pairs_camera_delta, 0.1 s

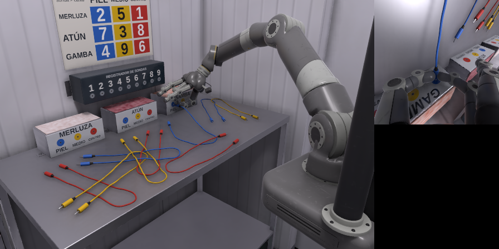R -44 -90 1325, -62 77 12, -58 -35 -74, 4, tips 0 -15 159, 30 99 175, 0 12 160, -30 95 176. Base. Camera 475, -2 -92 -39

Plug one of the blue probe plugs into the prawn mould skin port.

position x=-2 y=-1 z=+2 rotation rx=+0.1 ry=+0.0 rz=+0.0 grip=-4 thumb thumb_x=+0 thumb_y=+17 thumb_z=-12 index index_x=+0 index_y=+0 index_z=+0 middle middle_x=+0 middle_y=-24 middle_z=-17 ring ring_x=+0 ring_y=+0 ring_z=+0 | base forward=+0 left=+0 turn_left=+0.0
